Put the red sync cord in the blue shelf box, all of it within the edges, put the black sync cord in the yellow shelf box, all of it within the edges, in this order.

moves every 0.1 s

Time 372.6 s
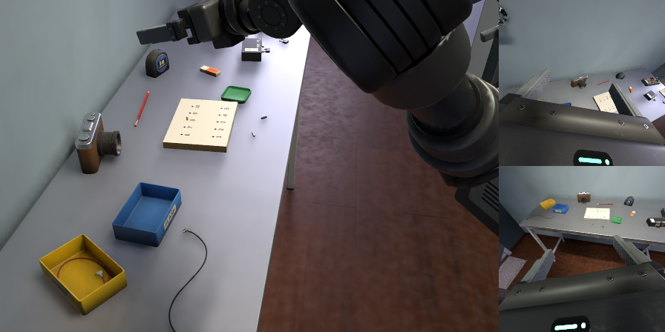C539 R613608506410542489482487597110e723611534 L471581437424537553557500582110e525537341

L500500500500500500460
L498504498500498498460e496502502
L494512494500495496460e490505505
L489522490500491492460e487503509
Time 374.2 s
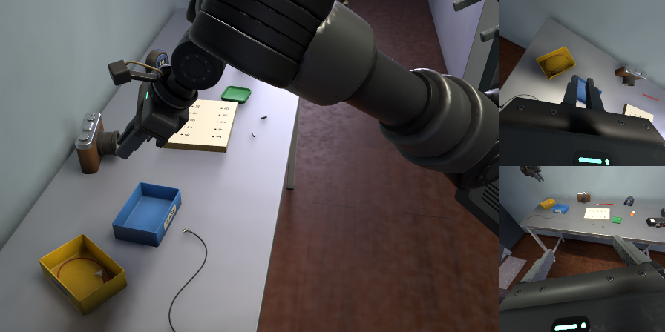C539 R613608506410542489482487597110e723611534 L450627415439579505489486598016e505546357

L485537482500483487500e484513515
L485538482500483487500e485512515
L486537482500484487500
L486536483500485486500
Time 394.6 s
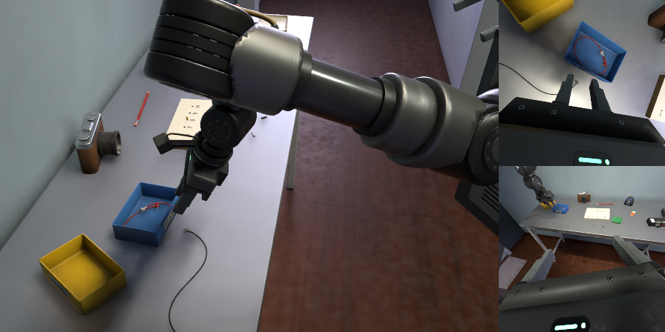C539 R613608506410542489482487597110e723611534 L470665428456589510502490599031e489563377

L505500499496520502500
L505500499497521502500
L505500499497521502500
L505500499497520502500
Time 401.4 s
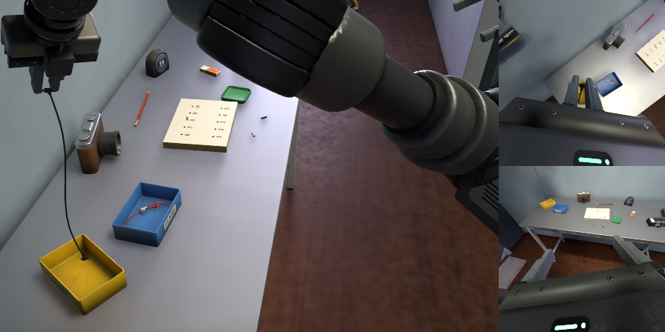C539 R613608506410542489482487597110e723611534 L427596415461585536584517552013e507546353

L489499509
L494499505
L498499503
hold
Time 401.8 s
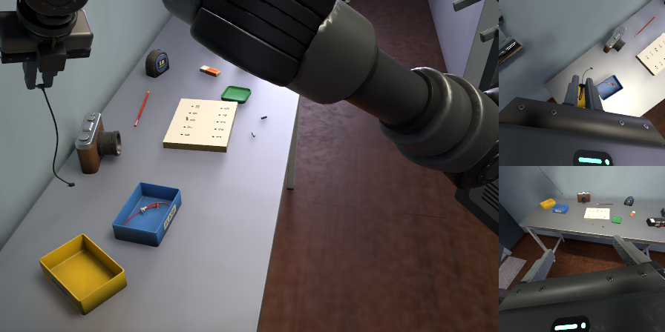C539 R613608506410542489482487597110e723611534 L425596417460585536583517552013e505545357

hold
hold
hold
hold
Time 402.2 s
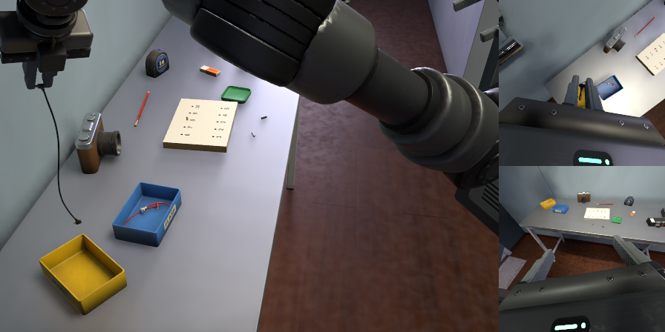C539 R613608506410542489482487597110e723611534 L425596417460585536583517552013e505545357

hold
hold
hold
hold
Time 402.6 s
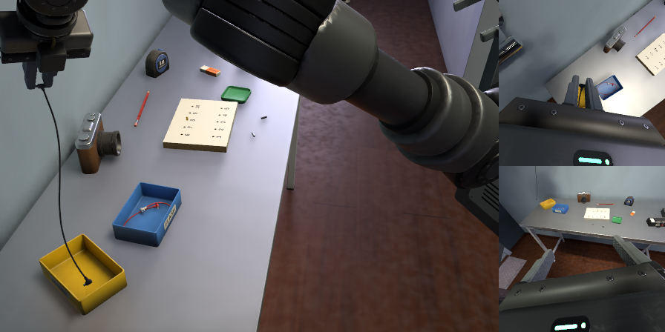C539 R613608506410542489482487597110e723611534 L425596417460585536583517552013e505545357

hold
hold
hold
hold
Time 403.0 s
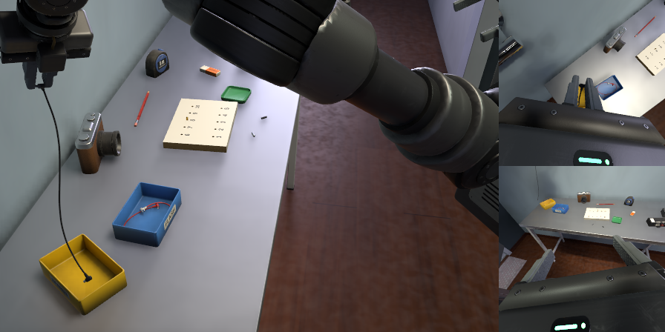C539 R613608506410542489482487597110e723611534 L425596417460585536583517552013e505545357

hold
hold
hold
hold
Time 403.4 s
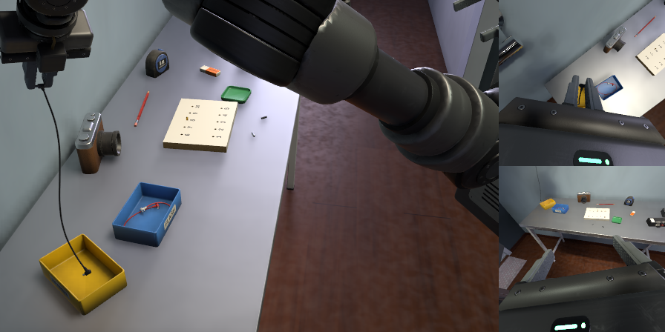C539 R613608506410542489482487597110e723611534 L425596417460585536583517552013e505545357

hold
hold
hold
hold
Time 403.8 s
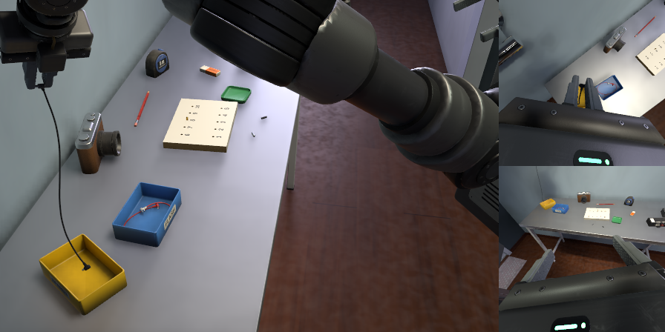C539 R613608506410542489482487597110e723611534 L425596417460585536583517552013e505545357

hold
hold
hold
hold
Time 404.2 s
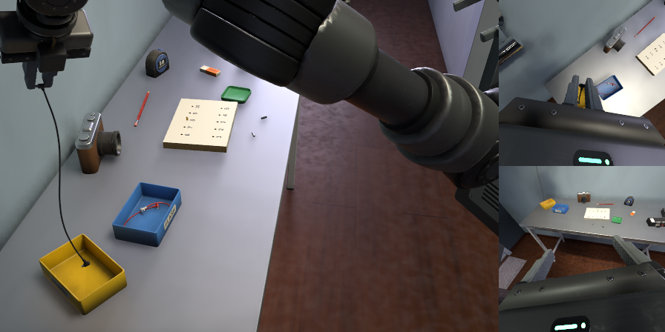C539 R613608506410542489482487597110e723611534 L425596417460585536583517552013e505545357

hold
hold
hold
hold
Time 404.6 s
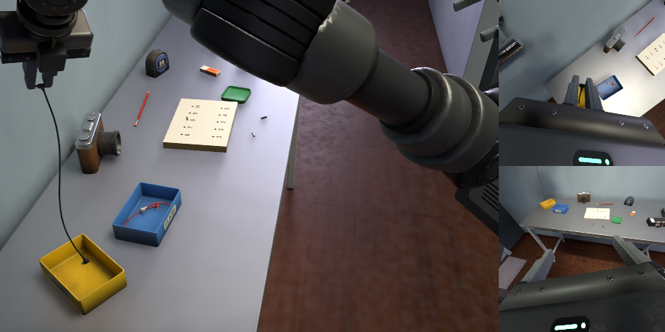C539 R613608506410542489482487597110e723611534 L425596417460585536583517552013e505545357

hold
hold
hold
hold
